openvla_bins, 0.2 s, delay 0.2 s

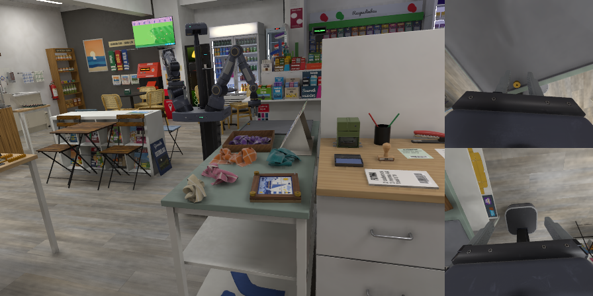R -328 -370 2276, 7 95 29, -95 -2 32, 110. L 267 -271 2531, 7 96 28, -71 25 -66, 35. Base. Camera 576, -8 -96 -28

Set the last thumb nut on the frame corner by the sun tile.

128 128 128 128 128 128 255 117 133 141 127 102 122 82 128 128 128
